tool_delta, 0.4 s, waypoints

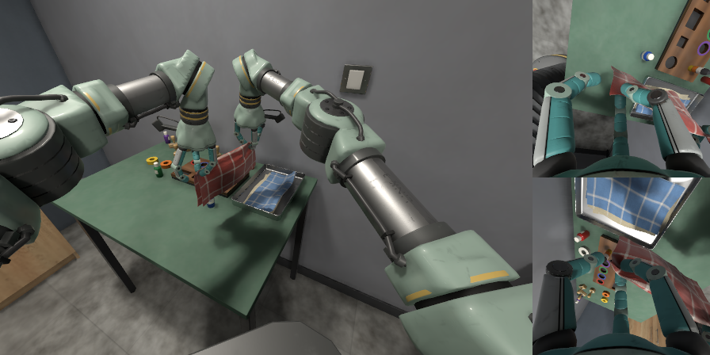R -54 303 635, -7 96 27, -61 17 -77, 20, tips 0 -36 147, 8 2 146, -9 4 146. L -181 304 471, -15 98 11, -38 -16 91, 23, tips 0 8 146, 35 -20 147, -8 -6 147. Base. Head -19 35. Camera 534, 0 57 82, 100 -1 0

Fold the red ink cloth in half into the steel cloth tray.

R505493501499500500485t500499500i495500498m505498497 L492499499500501500485t500496498i501500500m504504498 B527417533
